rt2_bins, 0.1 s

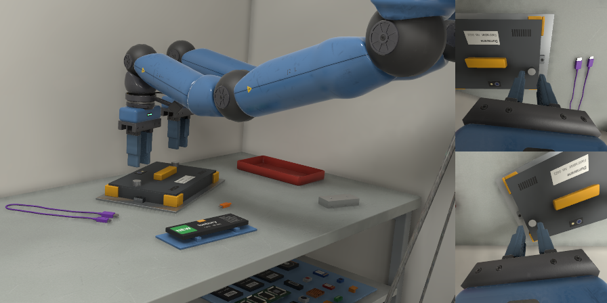R 736 -204 956, 0 0 -100, 3 100 0, 27. L 704 6 955, 0 0 -100, 2 100 0, 27. Base. Camera -172 1201 1317, 47 -86 -22, -87 -49 6

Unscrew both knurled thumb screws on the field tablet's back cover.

0 128 128 126 128 128 128 183 127 128 126 128 128 128 181 128 128 128
